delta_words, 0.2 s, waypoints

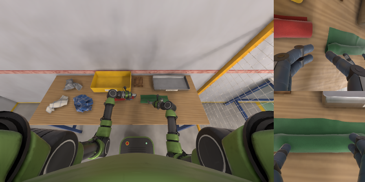R 182 831 401, 0 77 64, 99 -7 9, 118, tips 0 -68 145, 12 67 147, -12 67 146. L -40 785 414, 41 87 26, 89 -45 9, 24, tips 0 21 145, 12 -20 147, -12 -20 146. Base. Head 0 58. Camera 881, 0 85 53, 100 0 0

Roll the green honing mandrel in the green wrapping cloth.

R down 6 near 12 open 1t500501500i500500499m500500500 L open 1t500500500i500500500m500500500
